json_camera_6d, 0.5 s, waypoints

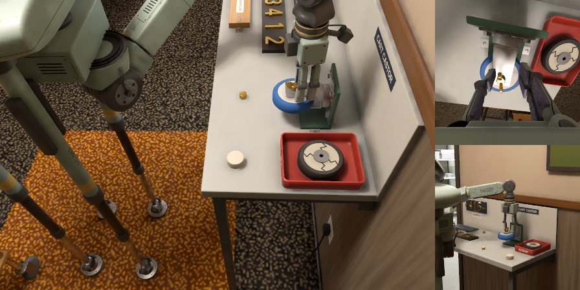R 194 -136 813, 8 60 79, 9 79 -61, 46. Camera 1549, -8 -60 -79
{"arm": {"position": [0.194, -0.136, 0.813], "rotation": [0.993, -0.118, -0.011, 0.087, 0.788, -0.609], "gripper": 0.046}}

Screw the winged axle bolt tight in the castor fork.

{"arm": {"position": [0.179, -0.144, 0.821], "rotation": [0.993, -0.117, -0.010, 0.087, 0.788, -0.610], "gripper": 0.006}}
